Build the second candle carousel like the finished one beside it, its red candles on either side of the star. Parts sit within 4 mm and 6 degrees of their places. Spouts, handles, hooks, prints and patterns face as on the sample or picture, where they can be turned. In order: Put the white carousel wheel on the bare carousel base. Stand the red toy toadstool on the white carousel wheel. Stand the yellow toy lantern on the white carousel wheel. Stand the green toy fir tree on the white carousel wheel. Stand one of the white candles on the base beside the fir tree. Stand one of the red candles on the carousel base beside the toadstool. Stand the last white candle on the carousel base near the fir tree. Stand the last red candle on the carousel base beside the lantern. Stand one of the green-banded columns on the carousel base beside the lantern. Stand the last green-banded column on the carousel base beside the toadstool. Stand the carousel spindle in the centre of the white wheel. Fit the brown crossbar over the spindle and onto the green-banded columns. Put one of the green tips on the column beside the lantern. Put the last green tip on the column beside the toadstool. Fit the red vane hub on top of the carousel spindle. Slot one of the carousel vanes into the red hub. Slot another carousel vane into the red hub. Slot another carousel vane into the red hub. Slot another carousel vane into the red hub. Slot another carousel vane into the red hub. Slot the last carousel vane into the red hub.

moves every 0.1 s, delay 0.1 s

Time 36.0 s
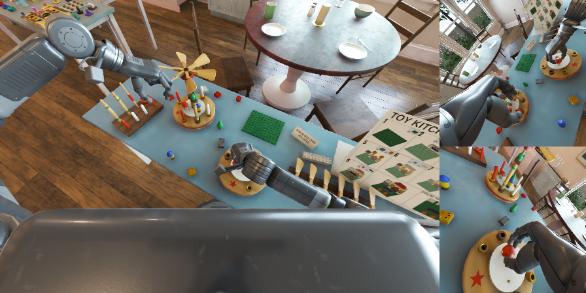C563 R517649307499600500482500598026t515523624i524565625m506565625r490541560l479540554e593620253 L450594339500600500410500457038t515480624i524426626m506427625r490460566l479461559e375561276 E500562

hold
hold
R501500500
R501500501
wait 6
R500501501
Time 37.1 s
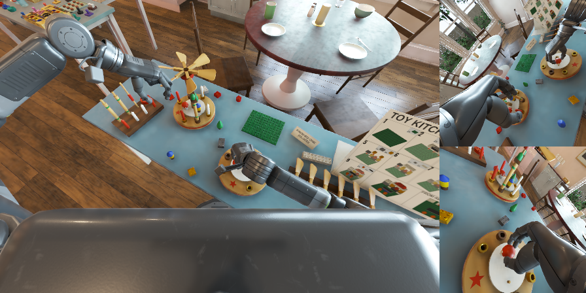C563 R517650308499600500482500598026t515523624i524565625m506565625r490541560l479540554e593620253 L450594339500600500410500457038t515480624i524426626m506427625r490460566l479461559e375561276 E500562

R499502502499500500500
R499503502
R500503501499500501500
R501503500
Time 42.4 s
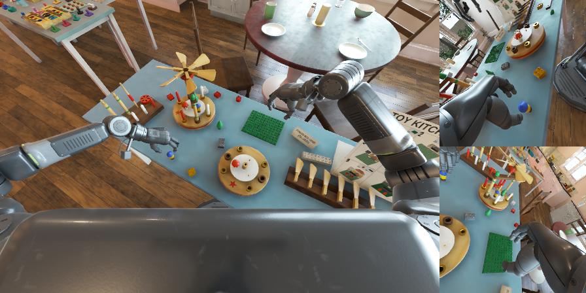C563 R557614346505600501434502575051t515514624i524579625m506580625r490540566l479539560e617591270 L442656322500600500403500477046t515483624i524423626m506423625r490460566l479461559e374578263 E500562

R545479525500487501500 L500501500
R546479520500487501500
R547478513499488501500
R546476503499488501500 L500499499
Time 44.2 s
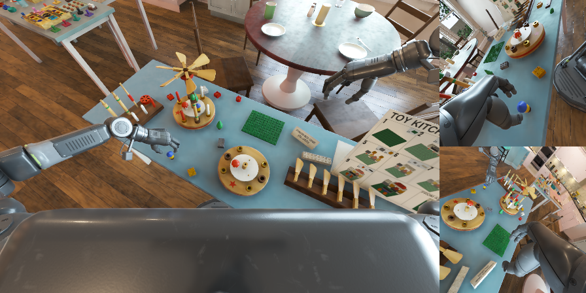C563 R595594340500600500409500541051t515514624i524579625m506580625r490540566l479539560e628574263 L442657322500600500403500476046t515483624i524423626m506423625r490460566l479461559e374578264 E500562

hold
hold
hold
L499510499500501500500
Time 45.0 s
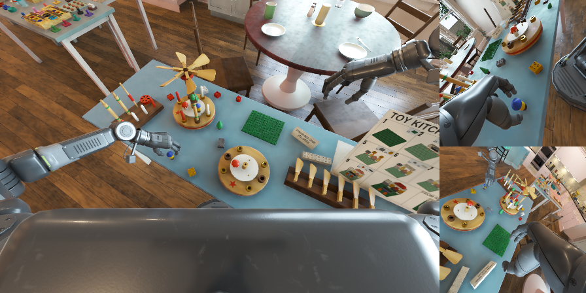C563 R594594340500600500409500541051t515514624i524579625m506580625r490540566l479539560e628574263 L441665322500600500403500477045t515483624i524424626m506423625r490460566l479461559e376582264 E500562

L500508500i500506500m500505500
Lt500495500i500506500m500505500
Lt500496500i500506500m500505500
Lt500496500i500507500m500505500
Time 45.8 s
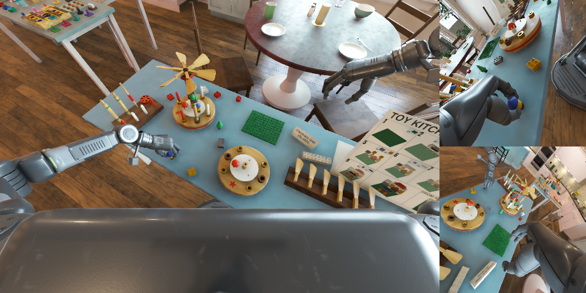C563 R594594340500600500409500541051t515514624i524579625m506580625r490540566l479539560e628574263 L441668322500600500403500477021t515473625i524439626m506436625r490460566l479461559e377584265 E500562

Lm500505500
L499498499m500505500
L500488499t501497500m500501500
L503476499t501492499i499503500m500501499r500500499
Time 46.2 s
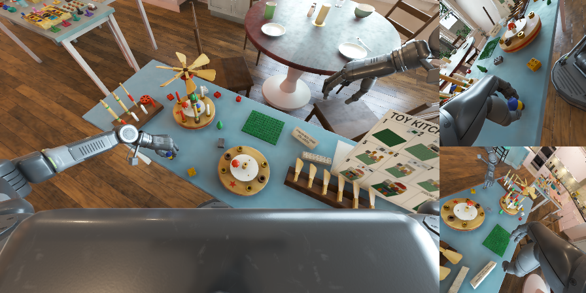C563 R594594340500600500409500541051t515514624i524579625m506580625r490540566l479539560e628574263 L441668322500600500403500477020t515475625i524440625m506441626r490460566l479461559e377584264 E500562

L510464497500501500500t501487497i499505499m500503498r500500497l500500498
R500499499 L520457493i499506498m500505497l501500497e493481504
L531457490500502500500t500491498i499505498m500504498r500500497e497486508
L540464488t500492498r500500497l501499497
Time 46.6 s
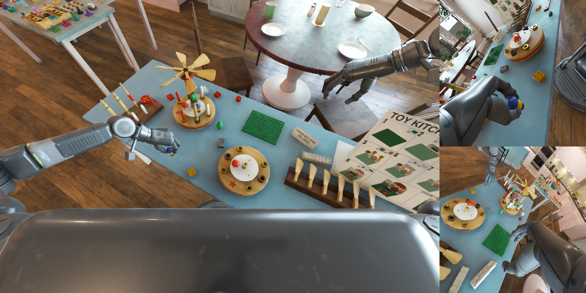C563 R594594340500600500409500541051t515514624i524579625m506580625r490540566l479539560e628574263 L447653321500600500402500478017t515472624i524440626m506440625r490460563l479461557e374578265 E500562

L546472486500502500500r500500497
L550478485r500500497l500500498
L551484484499501500500r500500497l500500498
L552488484499501500500
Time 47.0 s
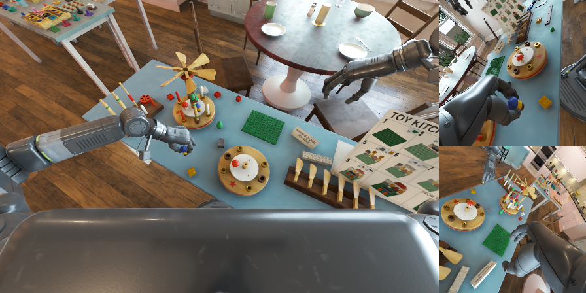C563 R594594340500600500409500541051t515514624i524579625m506580625r490540566l479539560e628574263 L467642315500600500402500481018t515473624i524440625m506440625r490460560l479460554e377579271 E500562

L554491484500502500500
L553494484r500499499l500499499
L554497483500502499500
L552501483
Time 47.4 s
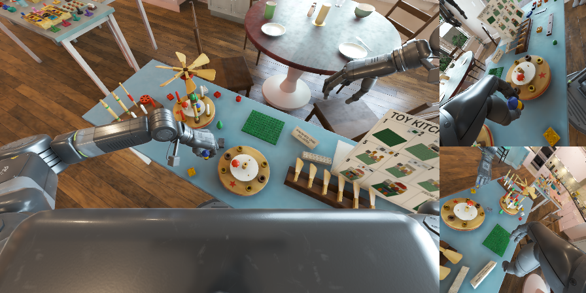C563 R594594340500600500409500541051t515514624i524579625m506580625r490540566l479539560e628574263 L489638309499600500401499483018t515473624i524440625m506440625r490460558l479459553e389587282 E500562

L552503484500502500500r499499499l500499499e544520521
L552505484e547518518
L552508484501502499500
L550513484t500490497i499505498r500498499
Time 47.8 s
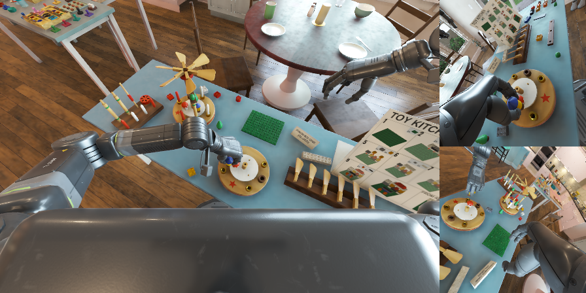C563 R594594340500600500409500541051t515514624i524579625m506580625r490540566l479539560e628574263 L512641302499600500401499485018t515473624i524440625m506440625r490459557l478458552e408596291 E500562

L544517486500501500500t501489497i499506498m500505498
L535519489500501500500t501488497
L520518493
L509515496
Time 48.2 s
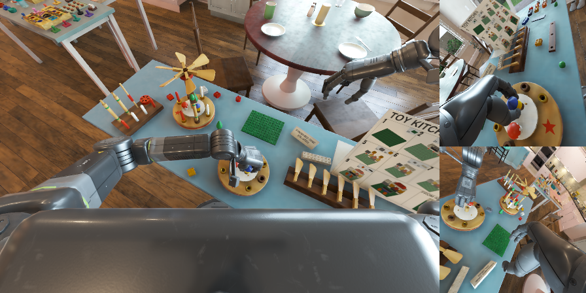C563 R594594340500600500409500541051t515514624i524579625m506580625r490540566l479539560e628574263 L529648297499600500401499487017t514472624i524440625m507440625r490457556l478458551e425603292 E500562

L502510498t501490498
L499506499t501492499i499505499m499504499
hold
L499500500
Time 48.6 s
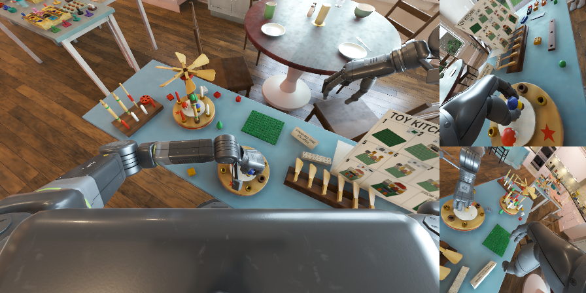C563 R594594340500600500409500541051t515514624i524579625m506580625r490540566l479539560e628574263 L530652297500600500401500487018t514473625i524440626m506440625r490457556l478458551e428606291 E500562

hold
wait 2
L500500499500500499500
L500501499500500498500
L500502500
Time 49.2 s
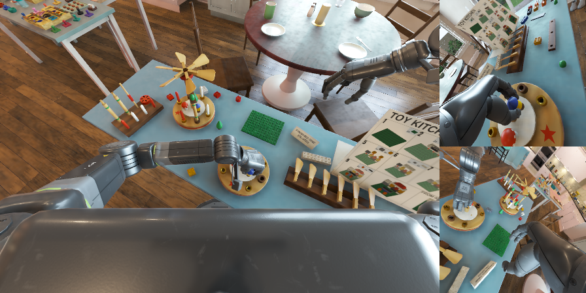C563 R594594340500600500409500541051t515514624i524579625m506580625r490540566l479539560e628574263 L531653297501600500401501487018t514473625i524440626m506440626r490457556l478458551e428606290 E500562

L499502500
L499502499
L499503499
L500503498502500501500
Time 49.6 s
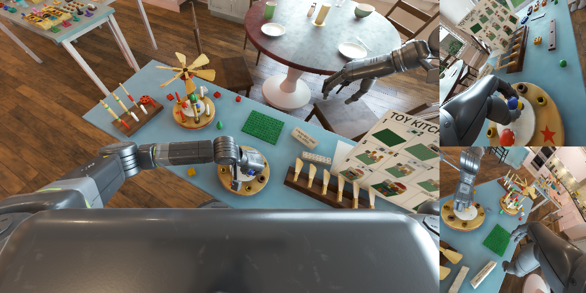C563 R594594340500600500409500541051t515514624i524579625m506580625r490540566l479539560e628574263 L531654297501600500401501487018t514473625i524440626m506440626r490457556l478458551e428606290 E500562

L500504497504500502500
L501504496506500502500
L500505496507500502500
L500503497505500502500
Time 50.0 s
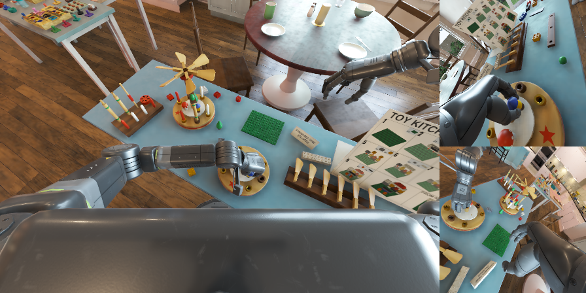C563 R594594340500600500409500541051t515514624i524579625m506580625r490540566l479539560e628574263 L531656296499600506401500487018t514473625i524441626m506440626r490457556l478458551e429608289 E500562

hold
hold
hold
L498502499501500500500t501486496i498507497m500506497r500500501
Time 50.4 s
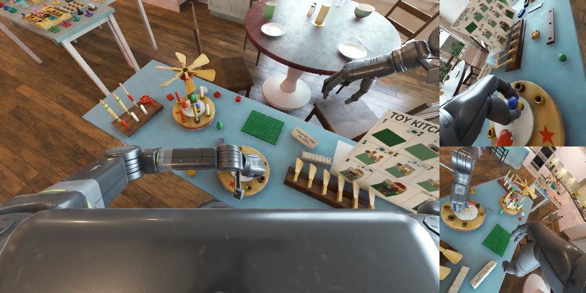C563 R594594340500600500409500541051t515514624i524579625m506580625r490540566l479539560e628574263 L531656296497600509401499487018t514473625i524441626m506440626r490457556l478458551e430608288 E500562

L497505499502500501500t502480494i498510496m500509496
L497506499t502478493i498511496m500509495r499500500
L497507499t503476492i498513495m500511495r500500499
L497507499t503474491i497514495m500512495
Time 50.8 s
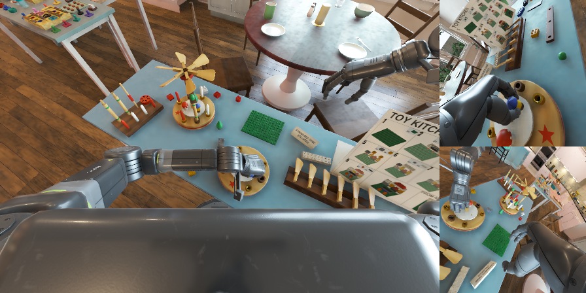C563 R594594340500600501409500541051t515514624i524579625m506580625r490540566l479539560e628574263 L531657296497599511401499487016t514471624i524441625m506441625r490457557l478458551e430609288 E500562

Lt503473490i497514494m499513494
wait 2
L498503500t502486497i499507498m500506498
L499500500t501500500i500500501m501500500
L499500500t500501500i500499500m501499500
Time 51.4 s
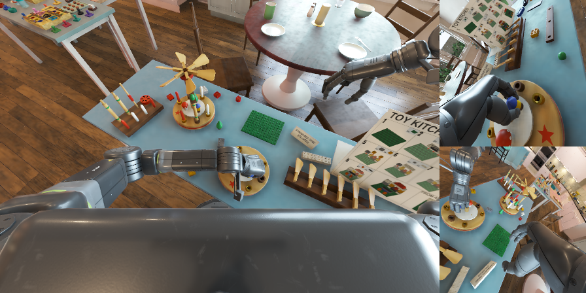C563 R594594340500600501409500541051t515514624i524579625m506580625r490540566l479539560e628574263 L531657296497599511401498487016t514471624i524441625m505441625r490457556l478458551e430609288 E500562

L499500500t500501500i500498500m501498500
Lt500501500m500498500
L499500499t500502500i500497500m500497500
Lt501508500i500489500m500489500r500501502l501502502
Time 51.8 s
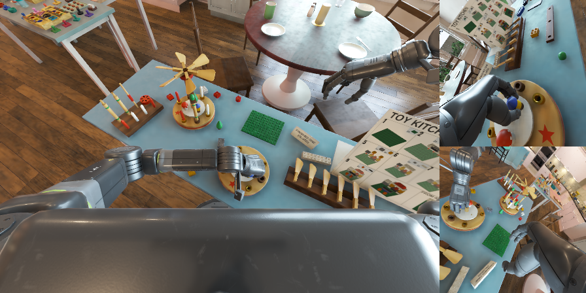C563 R594594340500600500409500541051t515514624i524579625m506580625r490540566l479539560e628574263 L531657296496599511401498487021t514474624i524439625m506438625r490457556l478458551e430609288 E500562

Lt501512500i500485500m500485500r500502506l500501503
Lt501508500r500501505l500502506
Lt500503500
Lr500500502l500500503
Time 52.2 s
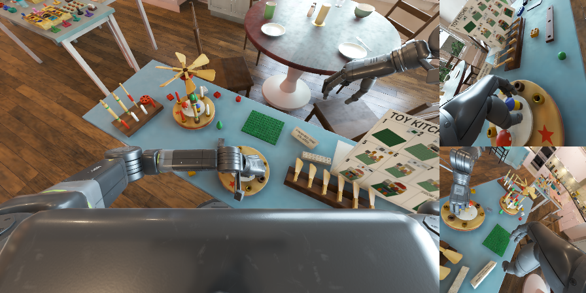C563 R594594340500600500409500541051t515514624i524579625m506580625r490540566l479539560e628574263 L531657296496599511401498487045t515484624i524425625m506424625r490459561l478460555e430609288 E500562

L499494500t500499500r500500502l501500502
L499484500r500500502
L499474501t500501500i500498500m501499500r500500502
L498468503500498500500l500500501
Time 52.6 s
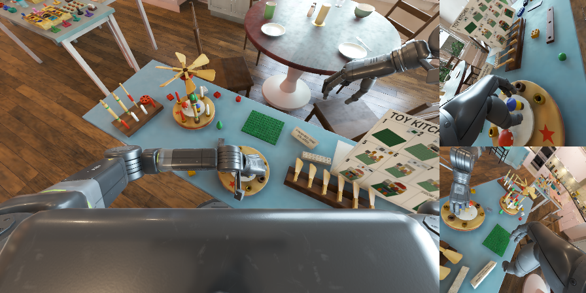C563 R594594340500600500409500541051t515514624i524579625m506580625r490540566l479539560e628574263 L531655296496599511401498487046t515484624i524423625m506423625r490459564l479461559e430608288 E500562

L495469509500493500500m500499500r500501501
L489475522499488499500r500501501e495491508
L484483535498484499500r500501501e490491507
L480488543498481499500
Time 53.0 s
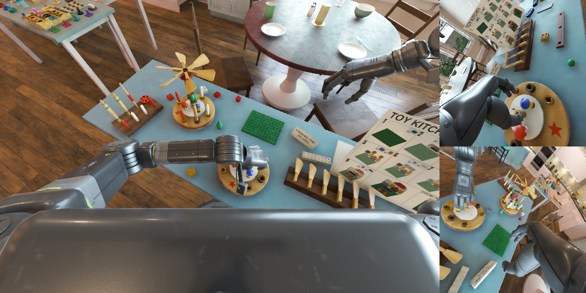C563 R594594340500600500409500541051t515514624i524579625m506580625r490540566l479539560e628574263 L529643300496599510402498478048t515485624i524421625m506422625r490459565l478461559e429605292 E500562

L479492545498480499500
L479495545499480499500
L479498545499481499500
L479500545499481499500
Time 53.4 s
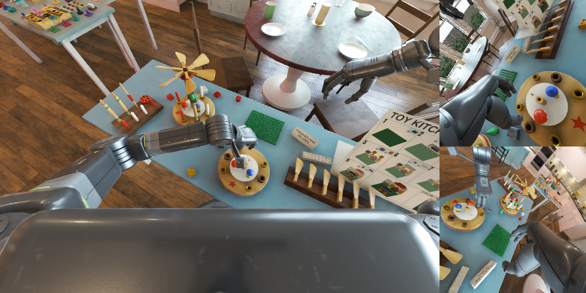C563 R594594340500600500409500541051t515514624i524579625m506580625r490540566l479539560e628574263 L521639318495600506412499452049t515485624i524421625m506421625r490460566l478461559e424602293 E500562

L479501545499481499500
L479502545499480499500
L479503544500480498500e500497503
L479505543500481498500
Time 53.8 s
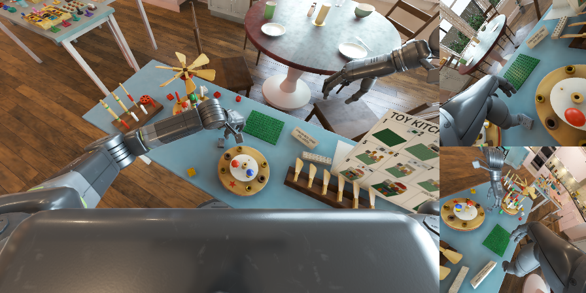C563 R594594340500600500409500541051t515514624i524579625m506580625r490540566l479539560e628574263 L512640338495600502429498430049t515485624i524421625m506421625r490460566l479461559e423601293 E500562

L479508543500481498500
L480511543500481498500
L481514539500481498500
L483518533500483499500
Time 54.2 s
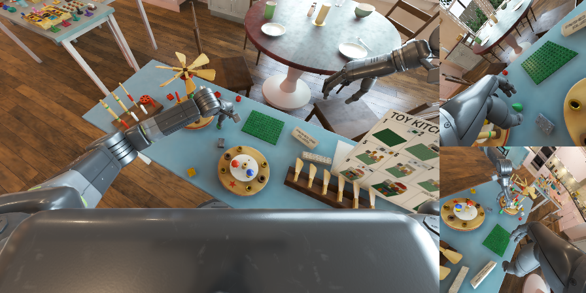C563 R594594340500600500409500541051t515514624i524579625m506580625r490540566l479539560e628574263 L504644356498600500451499413049t515485624i524421625m506421625r490460566l479461559e424601294 E500562

L488519523500486499500
L493518512501491499500
L497514504501495499500
L499508500
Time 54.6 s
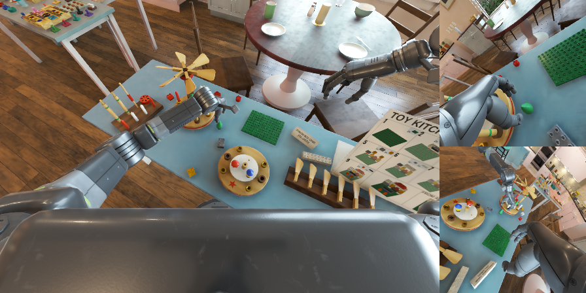C563 R594594340500600500409500541051t515514624i524579625m506580625r490540566l479539560e628574263 L499652366500600499470499405049t515485624i524421625m506421625r490460566l479461559e429602294 E500562

L499503500
L499501499500500500500
hold
L500499499
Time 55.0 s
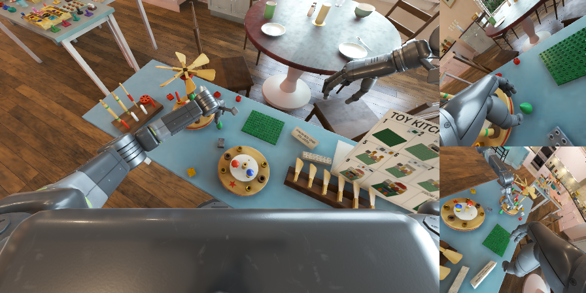C563 R594594340500600500409500541051t515514624i524579625m506580625r490540566l479539560e628574263 L498654367500600500471500404049t515485624i524421625m506421625r490460566l479461559e430603293 E500562

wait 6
L498498499
hold
L499499499
hold
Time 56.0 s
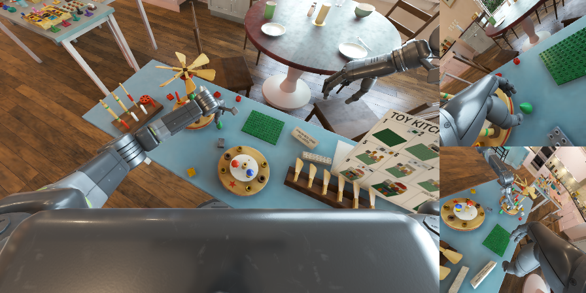C563 R594594340500600500409500541051t515514624i524579625m506580625r490540566l479539560e628574263 L498654367500600500471500404049t515485624i524421625m506421625r490460566l479461559e429603293 E500562

L499504499
L499515498
L499526497e505505496
L499530498
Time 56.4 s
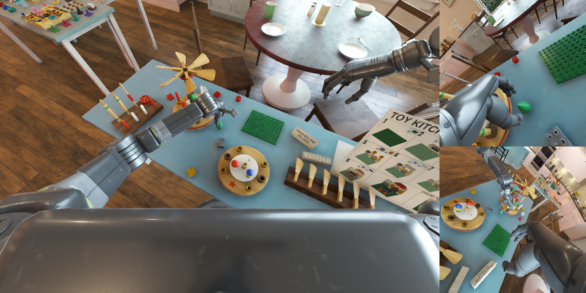C563 R594594340500600500409500541051t515514624i524579625m506580625r490540566l479539560e628574263 L498659367500600500471500404049t515485624i524421625m506421625r490460566l479461559e430604292 E500562

L498525499t500495500i500505500m500504500
L499516499m500505500
L499507499t500495500i500505500
Lt500495500i500505500m500505500
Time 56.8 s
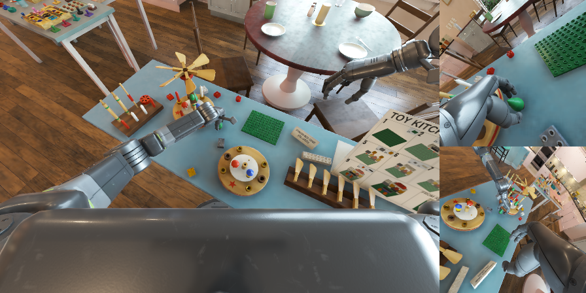C563 R594594340500600500409500541051t515514624i524579625m506580625r490540566l479539560e628574263 L498668366500600500471500404040t515481625i524426625m506425625r490460566l479461559e433606291 E500562

Li500505500m500505500
Lt500496500i500505500m500505500
Lt500495500i500505500m500505500
Lt500495500i500505500m500504500
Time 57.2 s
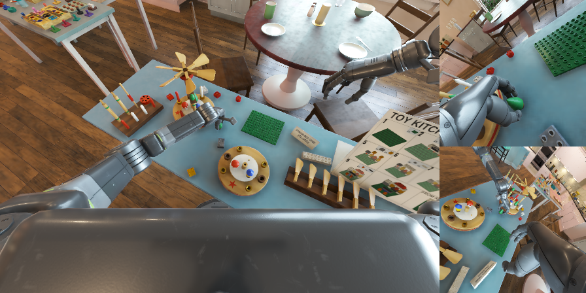C563 R594594340500600500409500541051t515514624i524579625m506580625r490540566l479539560e628574263 L498668366500600500471500404030t515476625i524432625m506431625r490460566l479461559e433606291 E500562

Lt501500500i499501500m500505500
Lt501497499i499502499m500501500
Lt501492498i499504499m500501499r500500499l500500499
L500495499500501500500t500486497i499506499m500503499r500500497l501500497
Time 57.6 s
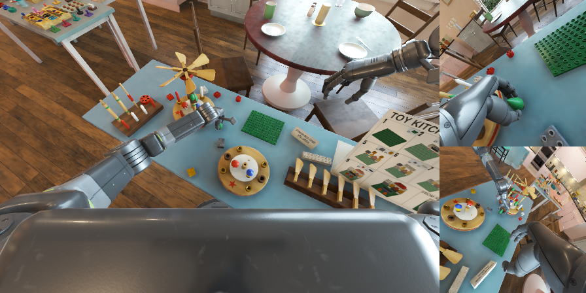C563 R594594340500600500409500541051t515514624i524579625m506580625r490540566l479539560e628574263 L498668366500600500471500404027t515476625i524433625m506434625r490460566l478461559e433606291 E500562

L501485497500504500500m500504498
L504474492500510500500t501488497i499507498m500505498r500500497l501499497
L510467481500517500500i499508498m500506498r500500497
L517466470500522500500t501493499i500506499m500504499r500500497l500500498
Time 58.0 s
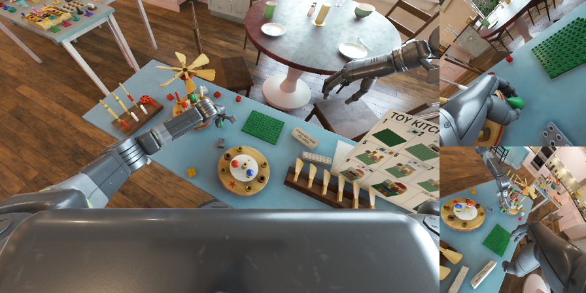C563 R594594340500600500409500541051t515514624i524579625m506580625r490540566l479539560e628574263 L500661364500600500462500407025t514473624i524433626m506434625r490460562l479460556e430605291 E500562

L523470462500524500500i500505499l500500498e486491505
L526477458500525500500e491492505
L528481455500526500500t501491498m500503499r499498499e496494504
L529485454500526500500e501495504
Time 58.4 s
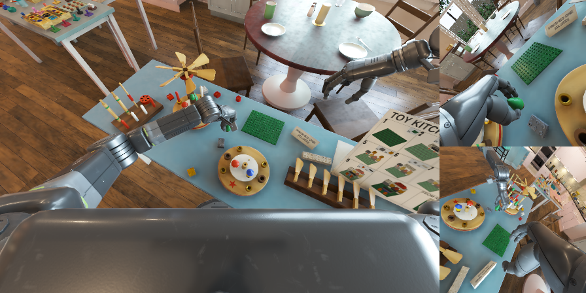C563 R594594340500600500409500541051t515514624i524579625m506580625r490540566l479539560e628574263 L510650349500600501432500426025t514474625i524434626m506434625r490460560l479460554e424602293 E500562

L528489455499525500500
L529492454499524500500
L529495454500524500500
L528499455500524500500
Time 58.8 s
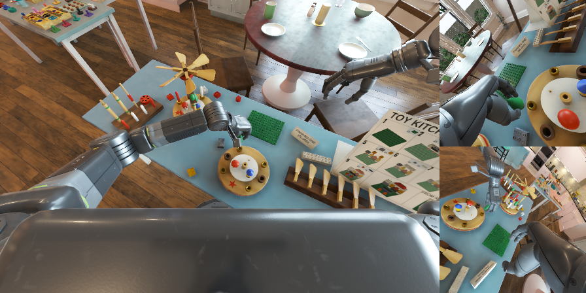C563 R594594340500600500409500541051t515514624i524579625m506580625r490540566l479539560e628574263 L522646330499600501411500455025t514474625i524434626m506434625r490458559l479460554e425600295 E500562

L523503461499521500500
L518508469499517499500
L511512482500512499500
L504512492500506500500
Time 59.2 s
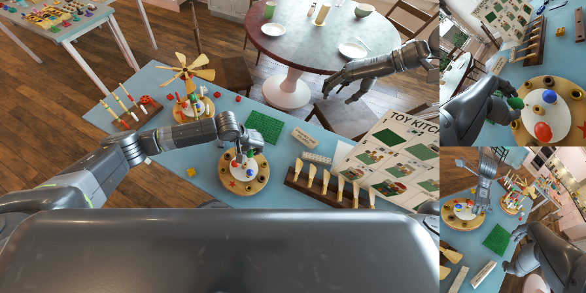C563 R594594340500600500409500541051t515514624i524579625m506580625r490540566l479539560e628574263 L532649315500600501402500482025t514473625i525434626m506434625r490458559l479460554e431601296 E500562

L500507497500502500500
L499503499t502492498
L499501499
hold
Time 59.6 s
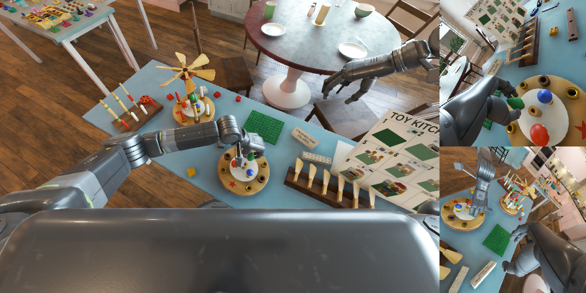C563 R594594340500600500409500541051t515514624i524579625m506580625r490540566l479539560e628574263 L532652315500600501401500485025t514473624i525434626m506434625r490458559l479460554e432602295 E500562

hold
L499499500
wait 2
L499500500501500498500
L498501500501500497500
L498502500
